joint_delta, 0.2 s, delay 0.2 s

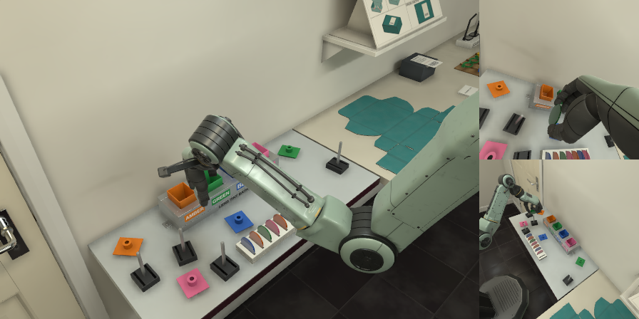R joints -27 17 110 -31 -101 41, 601 161 209, 0 -1 -100, 89 -46 1, 41, tips 20 25 149, 31 89 150, 8 81 148, -14 52 68. Torso joints 775. Base. Camera 34 570 843, 57 -54 -62, -71 -70 -4

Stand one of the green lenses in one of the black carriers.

R442546331474568629485t501510498i499491498r500500500 B500500500
